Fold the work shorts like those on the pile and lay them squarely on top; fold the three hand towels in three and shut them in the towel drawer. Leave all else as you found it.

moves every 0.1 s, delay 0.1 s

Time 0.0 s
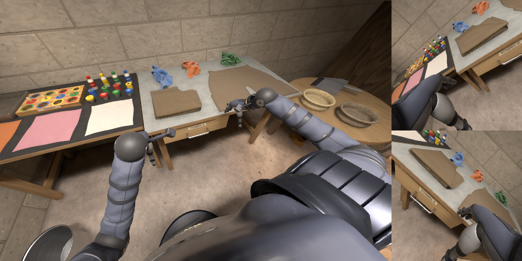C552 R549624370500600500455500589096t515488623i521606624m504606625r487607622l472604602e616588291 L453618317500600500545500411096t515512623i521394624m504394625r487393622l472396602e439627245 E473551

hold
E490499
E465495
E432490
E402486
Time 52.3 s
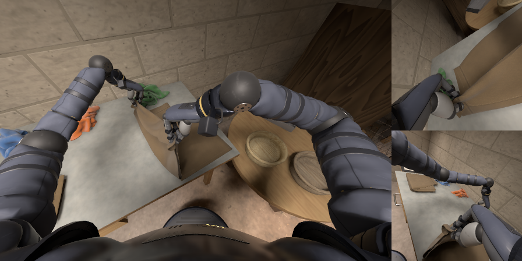C553 R486581303475596486413483546000t513537625i521551626m503552626r487547621l472549609e594571307 L427613379481598490432479429001t515466625i521450625m506449625r487453622l472412610e395580296 E500553

R530511515495507503500m502489494 L511504507498500505500
R529512515496508503500 L510505507498500505500
R528513515495508503500 L510505507498500505500
R527515515495508502500 L510505506498500505500
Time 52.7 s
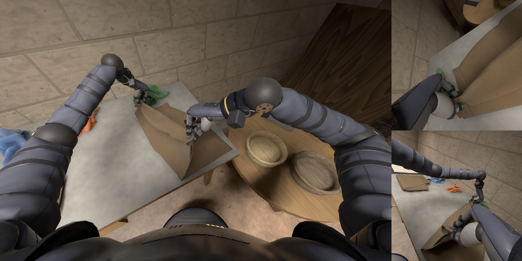C553 R499586310468593483419483556000t513537625i521551626m504552626r487548621l472549609e608576296 L431615382474596486434472430001t515466625i521450625m506449625r487453622l472412610e401579301 E500553

R527518514495508502500 L510506506498499505500
R526520513495508502500 L509508506498499505500
R525522514495508502500 L509509506498499505500
R525524514495507502500 L509510506498499505500
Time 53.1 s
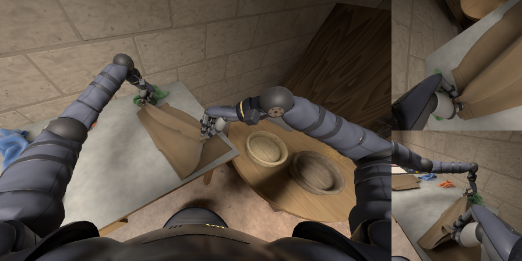C553 R510593316463590480427484566000t513537625i521551626m504552626r487548622l472549609e619578284 L435618385467593483437465430001t515466625i521450625m506449625r487453622l472412610e407578305 E500553

R523526513494507502500e515499478 L509510506498499505500
R522527512494508501500 L508510506498499505500
R520527510494508501500 L508510506498499505500
R519527510494508501500 L508510505498499506500
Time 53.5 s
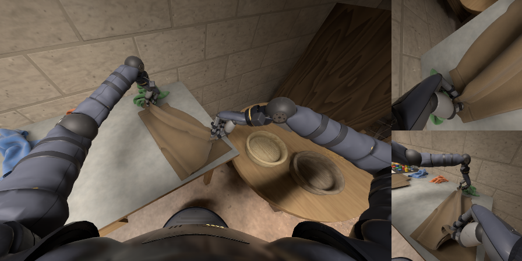C553 R521606322457587477436489576000t513538625i521550626m504553626r487548621l472549609e625579273 L439623388460589478442457431001t515466625i521450625m506449625r487453622l472412610e417577310 E500553

R518528510494509501500 L508511505498499506500
R516530509494509501500 L508511505499499506500
R514530507494508501500 L507510504499499505500
R512528506494507500500 L506509504499499505500
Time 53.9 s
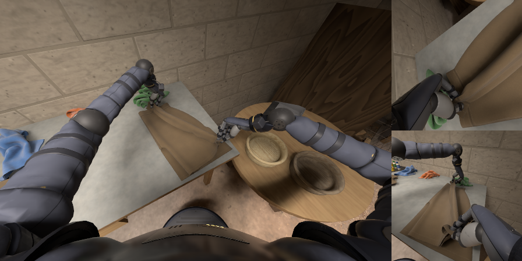C553 R528618326452584474446495584000t512538625i521550626m504554627r487547621l472549609e627581268 L442627390453585475447451431001t515466625i521450625m506449625r487453622l472412610e425576313 E500553

R509523505495506500500 L504508503499499504500
R506517503497505500500 L503506502499500503500
R503509501
hold
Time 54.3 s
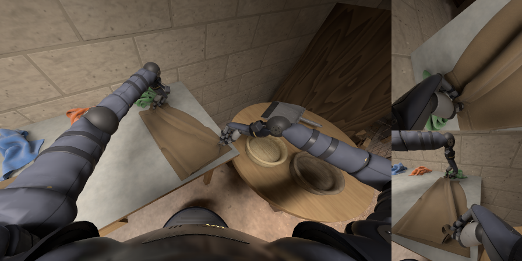C553 R531627328449582473453500588000t512538625i521550626m504554627r487547621l472549609e627583266 L444630390449582473450447432001t515466625i521450625m506449625r487453622l472412610e430575314 E500553

hold
L499500500
R500499499 L499500500
R497493497500499499500 L499499500
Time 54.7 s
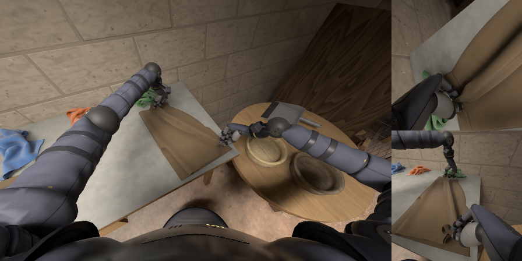C553 R531627328449582474453500588000t512538625i521550626m504554627r487547621l472549609e627583266 L444630391449582473450447432001t515466625i521450625m506449625r487453622l472412610e430575314 E500553

R492485495501497499500 L499497500501500499500
R486477492503496499500 L498495499
R481471489504495498500 L497494499501500498500
R478467487505494498500 L497493498501500497500
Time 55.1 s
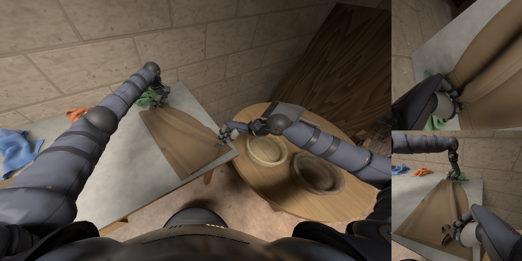C553 R527620326451583474450498586000t512538625i521550626m504554627r487547621l472549609e627582268 L444629390450583474450448431001t515466625i521450625m506449625r487453622l472412610e428576314 E500553

R476466486505493498500 L497492497
R475467485505493498500 L496492497501500498500
R474469485505493499500 L495492497501499498500
R473471485505494499500 L495493496501499498500
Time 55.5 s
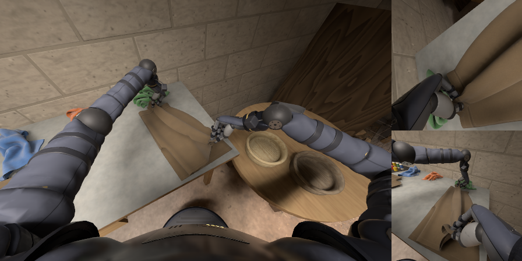C553 R517606320456587476441493581000t512538625i521550626m504553627r488547621l472549609e624581274 L442626390453585476448451430001t515466625i521450625m506449625r487453622l472412610e424576313 E500553

R472472484505494498500e484496527 L495492496501500498500
R471473483505493498500 L494492496501501497500
R470474482505491498500 L493492495501501497500
R467474480506490497500 L492491494501501497500
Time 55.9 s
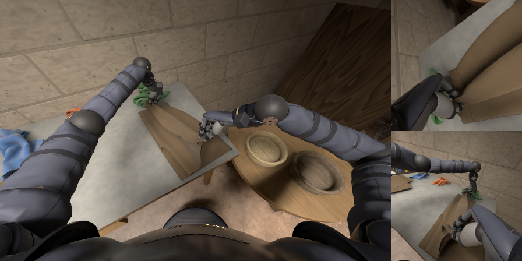C553 R505595314461590479433488574000t512538625i521550626m504553627r488547621l472549609e617579285 L440623388456587477446454429001t515466625i521450625m506449625r487453622l472412610e419576311 E500553

R465474479506490497500 L491490493501501496500
R465476479506490497500 L490491492501501496500
R466480480506490497500 L490492492501501497500
R470486483506492497500 L490492493500501497500
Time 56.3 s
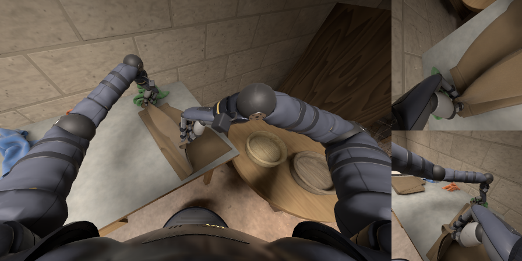C553 R489583304469593482421486560000t512538625i521551626m504553627r488547621l472549609e598575304 L436619385461590480442459429001t515466625i521450625m506449625r487453622l472412610e411578307 E500553

R476494486505493497500 L491493494500501497500
R484505490 L494496496
R491513494501498500500 L496498497
R497511497
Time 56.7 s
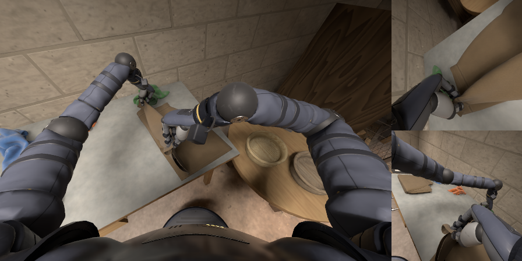C553 R482584300473595485417485554000t513538625i521551626m504553627r488547621l472549609e589573309 L433617383463591480441461430001t515466625i521450626m506449625r487453622l472412610e408578306 E500553

hold
R500500500
hold
hold
hold
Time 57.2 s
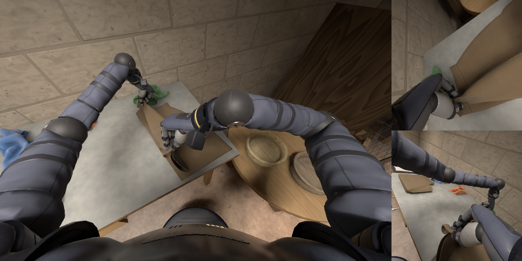C553 R481586300473595485417485554000t513538625i521551626m504553627r488547621l472549609e589575308 L433617383463591480441460430001t515466625i521450626m506449625r487453622l472412610e407578305 E500553

hold
hold
hold
hold
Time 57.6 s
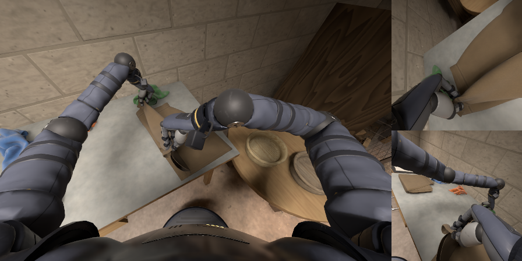C553 R481586300473595485417485554000t513538625i521551626m504553627r488547621l472549609e589575308 L433617383463591480441460430001t515466625i521450626m506449625r487453622l472412610e407578305 E500553

hold
hold
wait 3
R495497497501500499500 L499499499
R489494494 L498498498
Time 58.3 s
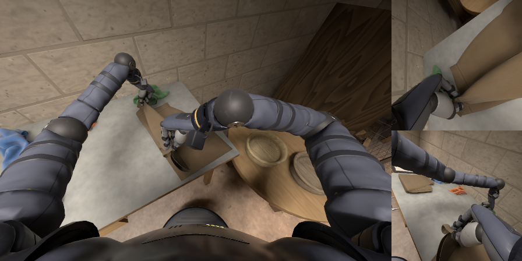C553 R481586299473595485417485554000t513538625i521551626m504553627r488547621l472549609e589575308 L433617383463591480441460430001t515466625i521450626m506449625r487453622l472412610e407578305 E500553

R483492491502499499500 L497498497
R481493490502498498500 L496499496
R482495490502497498500 L496499497e494497498
R485498491502498498500 L497499497
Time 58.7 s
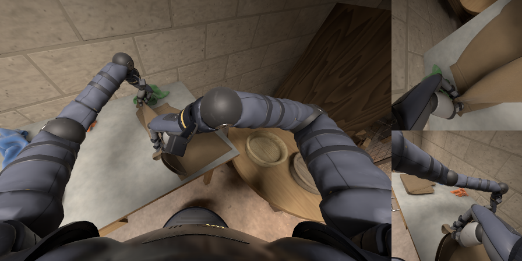C553 R474583296475596487416486552000t513538625i521551626m504553627r488547621l472549609e580572313 L432616381463591480441460430001t515466625i521450626m506449625r487453622l472412610e406578304 E500553

R489504493502499499500 L498499498
R493510495 L498500498
R496513497 L498501499
R498513499
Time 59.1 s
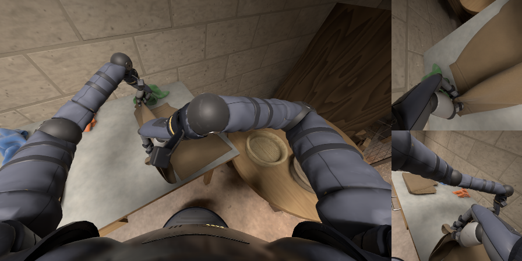C553 R470586293477597488415486550000t513538625i521551626m504553627r488547621l472549609e573572314 L430616381463591480441460430001t515466625i521450626m506449625r487453622l472412610e403577304 E500553

R500508499
hold
hold
R500500500
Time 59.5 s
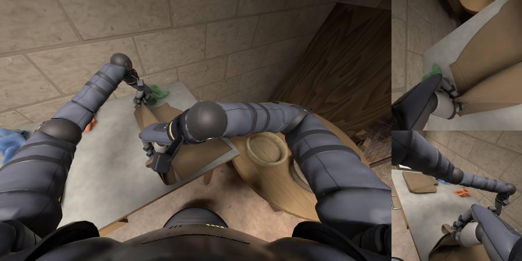C553 R470588293477597488415486550000t513538625i521551626m504553627r488547621l472549609e573574314 L430616381463591480441460430001t515466625i521450626m506449625r487453622l472412610e403577304 E500553

hold
hold
hold
hold
R500491500 L500498500
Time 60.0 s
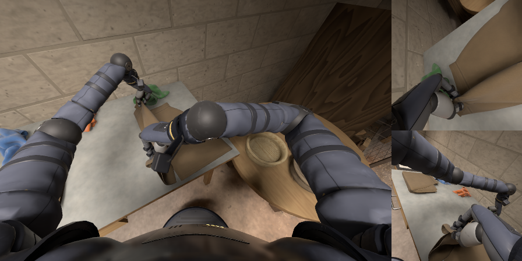C553 R470588293477597488415486550000t513538625i521551626m504553627r488547621l472549609e573574314 L430616381463591480441460430001t515466625i521450626m506449625r487453622l472412610e403577304 E500553

R501483500500499499500 L500497500
R503481501 L500496500
R506483503499500500500e506486502 L501497500
R515490508498502502500 L502498501
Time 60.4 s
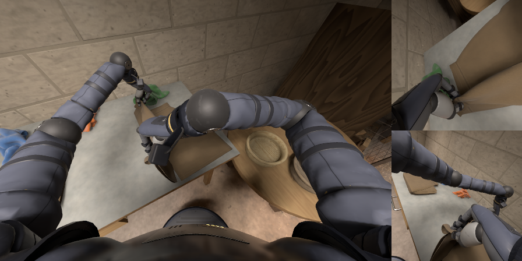C553 R471582294478597488414486549000t513538625i521551626m504553627r488547621l472549609e573570315 L430615381463591480441460430001t515466625i521450626m506449625r487453622l472412610e404577304 E500553

R524497512497504503500 L504499503
R529502514497505503500 L506500504500500501500
R529504516496505503500 L506501504
R528509515495506503500 L506503504499500502500
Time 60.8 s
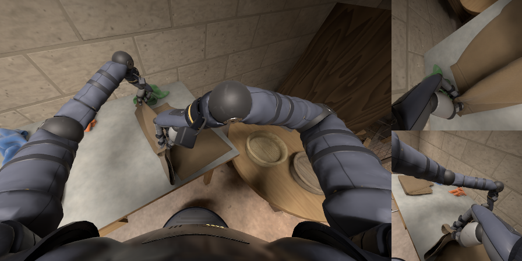C553 R480581299473595486418485555000t513538625i521551626m504553627r488547621l472549609e584571312 L432615382462590480441460430001t515466625i521450626m506449625r487453622l472412610e405576305 E500553

R526513514495507504500 L506504505499500502500
R525516514495507504500 L506505505499500502500
R524518514495507503500 L506506504499500502500
R523519513495507502500 L506506504499500502500
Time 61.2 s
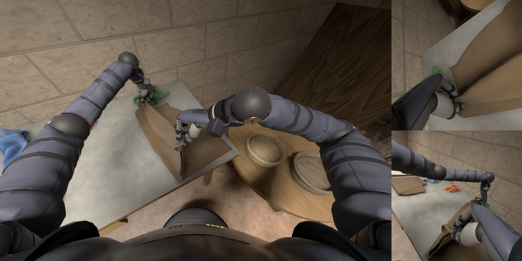C553 R491587305466592481425485564000t512538625i521551626m504553627r488547621l472549609e599577302 L434617384460589479442457431001t515466625i521450626m506449625r487453622l472412610e409576307 E500553

R523519513495508503500 L506506504499500502500
R522519512495508503500 L506506504499500503500
R522520512495507502500 L506506504500499503500
R521521512495507502500 L506507504500499502500
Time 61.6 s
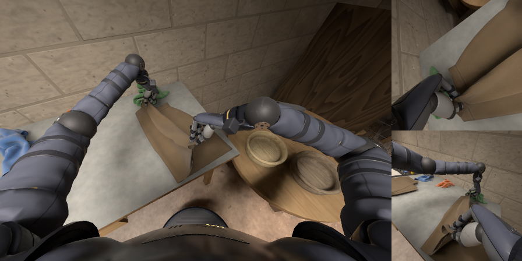C553 R500595310460589479433487573000t512538625i521551626m504553627r488547621l472549609e611582291 L437620386456587477444454431001t515466625i521450626m506449625r487453622l472412610e413576309 E500553

R520522512494507502500 L505508504499500502500
R520523511494507502500 L505508504499500503500
R520523511495507502500 L505507504499499503500
R520523510495507502500 L506508504499499502500
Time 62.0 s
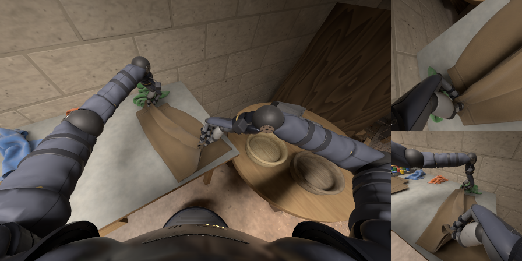C553 R510606316454586475442492581000t512538625i521551626m504553627r488547621l472549609e620584278 L439624388453585475447451431001t515466625i521450625m506449625r487453622l472412610e419575311 E500553

R519524510494506503500 L505508504500500502500
R518524510494505503500 L505509504500500503500
R518525510495505502500 L505509503499499503500
R517525509495506502500 L506509503499499502500
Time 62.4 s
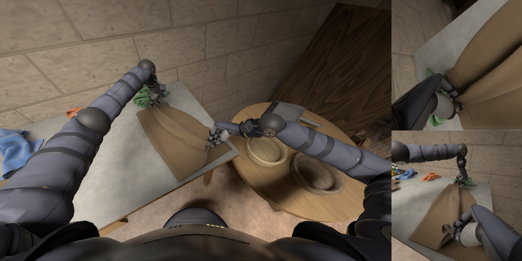C553 R517615320449582472448497585000t512538625i521551626m504553627r488547621l472549609e623584273 L441627389451583474449448431001t515466625i521450625m506449625r487453622l472412610e423576313 E500553

R516526508495506502500 L504509503500499502500
R513526507495504502500e504500492 L503509502
R511524506496503501500 L502509502
R508519504497503501500 L502508501
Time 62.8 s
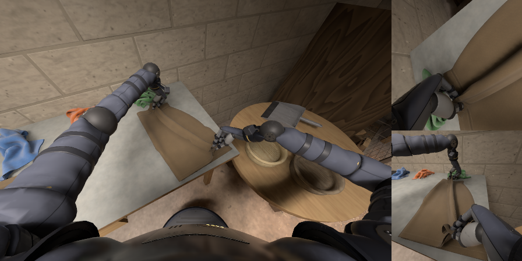C553 R523626323445578470454502589000t512538624i521551626m504554627r488547621l472549609e625585268 L443631390449582473451447431001t515466625i521450625m506449625r487453622l472412610e428576314 E500553

R506515502 L501506501
R503508501499501500500 L500503500
hold
hold
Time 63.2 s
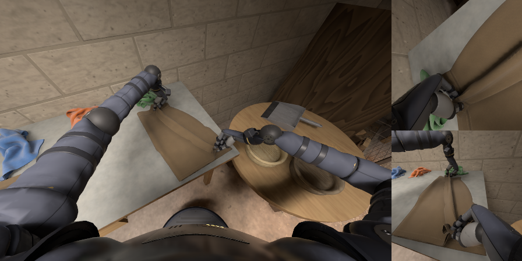C553 R525631324444577470456504590000t512538624i521550626m504554627r487547621l472549609e625586267 L443633390449582473451447431001t515466625i521450625m506449625r487453622l472412610e430576314 E500553

hold
Rt507531485i498483492m501490494r500502501l500502500 Lt503468486i499517492m499506497r500498500
R501500500t505512494i500501499m500502497r500508501l498510501 Lt501485494i500498500m499495499r499491501l500506501
Rt503489499i500517500m500518500r499523501l499521501 L500499500t500505499i501483501m499483501r499482501l501511500
Rt503480500i499520500m499519499r500525500l500522500 Lt500514500i501484499m500486500r500481500l501511499
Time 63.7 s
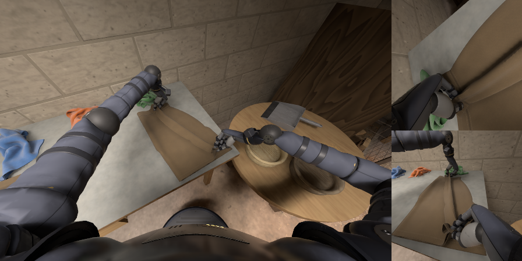C553 R525631324444577470456504590001t513540623i522554626m504557626r487552622l471556610e625586267 L443633390449582473451447431003t515463624i520446626m504445625r487447622l472417611e429577314 E500553

Rt502476501i499518499l501514499 Lt500519501i501482498m500485500r499485499
Rt500488501i500511499m500506499l501508499 Lt500511501i500490499m500492500r500492500l500501499
Ri500504500l501504499 Lt500503500i500496500r501495499
Rt500501500
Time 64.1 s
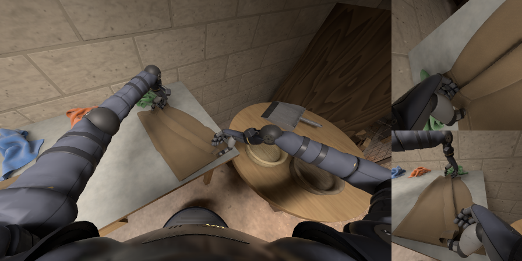C553 R525631324444577470457504590042t515518624i521574625m504575625r487575622l472576609e625586267 L443633391449582473451447431038t515480624i521427625m504428625r487429622l473425609e430576314 E500553

Rt500501500
R501499501 L500499500499500500500
hold
R502500501 L501498500
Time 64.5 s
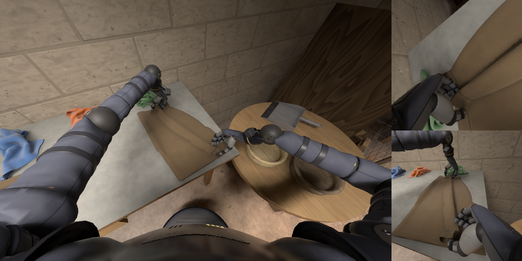C553 R525631324444577470457504590041t515519624i521574625m504575625r487575622l472577609e625586267 L443633391449582473451446431037t515479624i521428625m504427625r488427621l473425609e430576314 E500553

hold
R501500500 L501498500
R501500500
R502500501 L500498500500501500500
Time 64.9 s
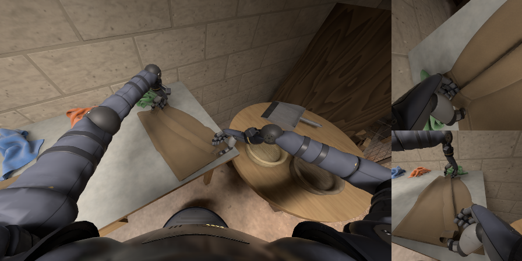C553 R526631324444577470456504590041t515519624i521574625m504575625r487575622l472577609e625586266 L444632391449582473451446431037t515479624i521428625m504427625r488427621l473425609e430576314 E500553

L500498500
R501500500
R501500500 L500499500
R501500500500501501500 L500499500
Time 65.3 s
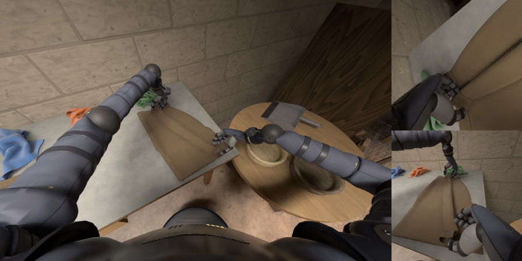C553 R526631325444577470456504590041t515519624i521574625m504575625r487575622l472577609e626586266 L444632391449582473450446432037t515479624i521428625m504427625r488427621l473425609e430576314 E500553

hold
R500500500500500500500 L501499500
hold
hold
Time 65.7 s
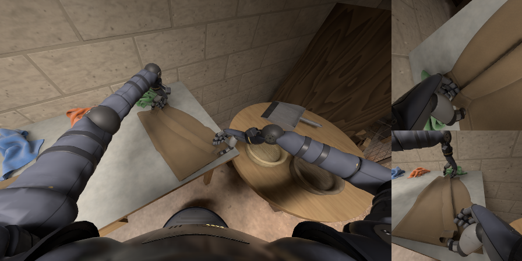C553 R526631325443577470457503590041t515519624i521574625m504575625r487575622l472577609e626586266 L444631391449582473450446432037t515479624i521428625m504427625r488427621l473425609e430575314 E500553

hold
R500497501503497499500t500492500i500509500m500508500r500509500l500509500 L499499500500500499500t500509500i500491500m500491500r500491500l500491500
R501494502505494499500t500483500i500517500m500517500r500517500l500516499 L500499500501500498500t500517500i500483500m500483500r500485501l500484499
R501491503508491498500t500477500i500520500m500520501r500521500l500520496 L500498501502499496500r500485500
R500490504509489497500i500515500m500516500r500515499 L500498501503499496500
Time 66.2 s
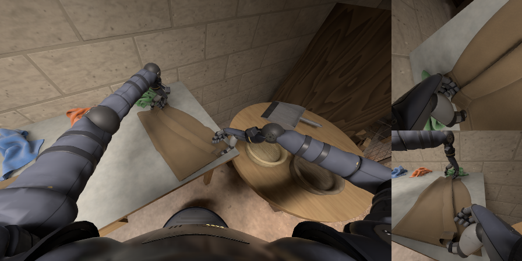C553 R527630325445578470453500588057t515511624i521583626m504583625r487584622l472586609e626585266 L444631391450583473449447432054t515487624i521418625m504418625r488419622l472415610e430575314 E500553

R499488505511488497500i500509500r500509499 L499498501503499495500
R499488505512486497500 L500499500503500495500r500499500
R499490504512486496500r500501500 L500499500503499495500
R498492504512486496500l500501500 L500498500503499495500
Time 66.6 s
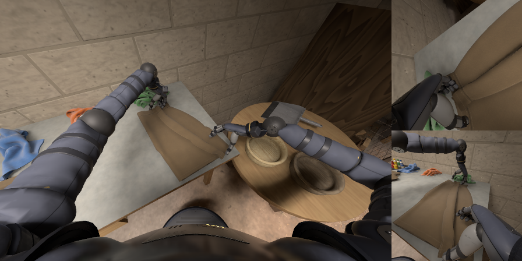C553 R527625328455586475436488576090t515494624i521600626m504599625r487600621l472599605e625584270 L444631391457587477446455429070t515496624i521411625m504411625r488410621l472409608e424578312 E500553

R498495503511485496500 L499498500503499494500
R497498503510485496500 L498499500503499494500
R496499503509484496500 L499500500504499495500
R495500503508484495500 L499500500504499495500
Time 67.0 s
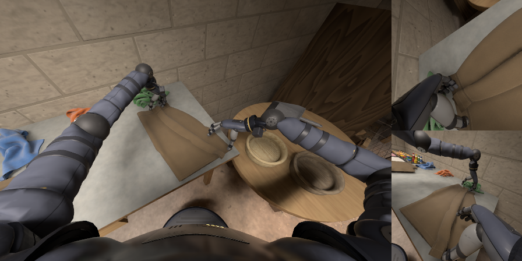C553 R526624329466592481420482557090t515494624i521600626m504599625r487600621l472599605e622585274 L444630392465592481444463426071t515496624i521411625m504411625r488410621l472409608e419580310 E500553

R494500503508484495500 L499500500503499494500
R493501502508483495500 L498500500503499494500
R492501501508483495500 L499501499503500495500
R492501500508484495500 L499501499503500494500
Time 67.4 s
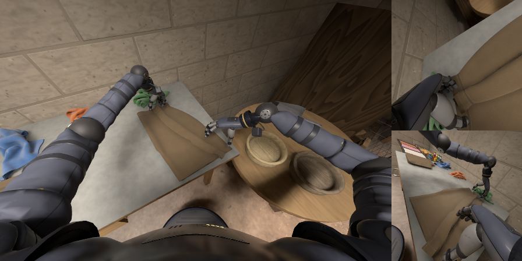C553 R525624330475596484409483537090t515494624i521600626m504599625r487600621l472599605e618586279 L444630392472595485443470423071t515496624i521411625m504411625r488410621l472409608e416582308 E500553

R492501500508484495500 L499500500503499494500
R492503500507483494500 L499501500503499495500
R492504500507483494500 L499501500503499495500
R492505500508484495500e489497514 L498502500504499494500
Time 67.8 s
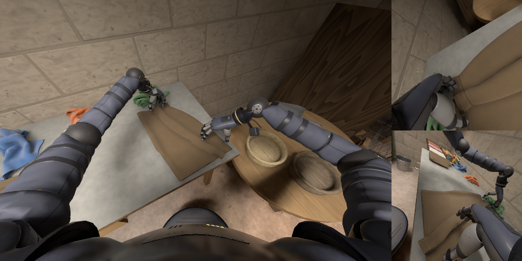C553 R522625331486599491401487511090t515494624i521600626m504599625r487600621l472599605e613587286 L444631392479597489441479422071t515496624i521411625m504411625r488410621l472409608e413585305 E500553

R493512499507486495500 L498506499505500491500
R494520498505488494500 L496510498506500488500
R494523498503491494500 L496512498505500489500
R495521499502494496500 L497511499504500492500
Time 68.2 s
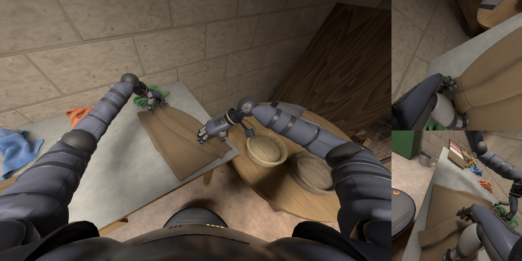C553 R519630331496600498401496489090t515494624i521600626m504599625r487600621l472599605e608587291 L444633392492600496440492420071t515496624i521411625m504411625r488410621l472409608e408589301 E500553

R498513499502497498500 L499506500503500495500
hold
hold
L500500499
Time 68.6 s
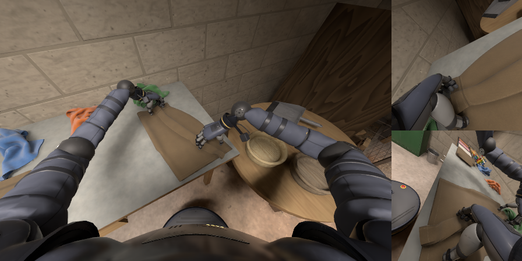C553 R518636331500600501401500483090t515494624i521600626m504599625r487600621l472599605e605589292 L443636392500600500440500420071t515496624i521411625m504411625r488410621l472409608e407593298 E500553

L500500500
R502500502 L502500502
R505500504 L505500503
R508500506 L507500505
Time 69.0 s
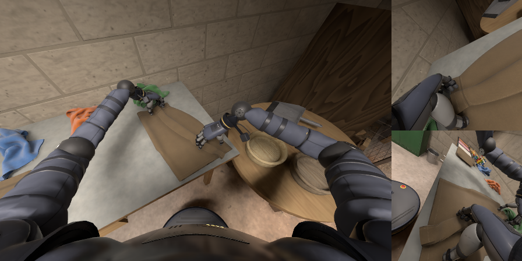C553 R518636331500600501401500483090t515494624i521600626m504599625r487600621l472599605e605589292 L444636392500600500440500420071t515496624i521411625m504411625r488410621l472409608e407593298 E500553

R509500507499499500500 L509500507
R510500508 L510500508
R511500509 L511500508
R512501510 L511500509
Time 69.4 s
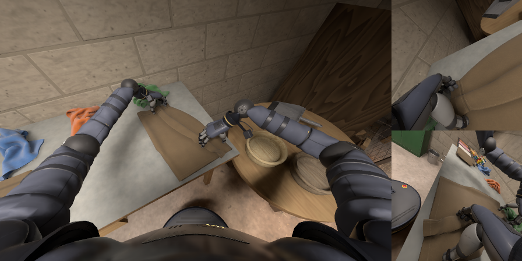C553 R522636334500600500402500482090t515494624i521600626m504599625r487600621l472599605e606588291 L448636395500600500440500420071t515496624i521411625m504411625r488410621l472409608e412591301 E500553

R511500509 L512500509
R511500509 L511500508
R510501508 L510500507
R508501506 L507501506
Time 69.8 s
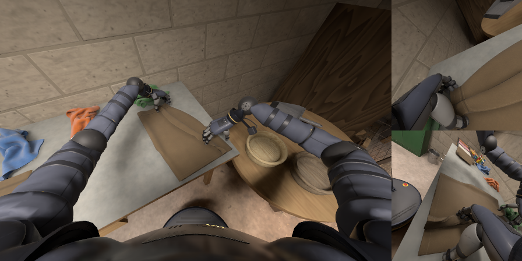C553 R526636338500600500402500482091t515494624i521600626m504600625r487600621l472599605e607587291 L452636398500600500439500420071t515496624i521411625m504411625r488410621l472409608e416590304 E500553

R506500504 L506500505
hold
R501500501
hold
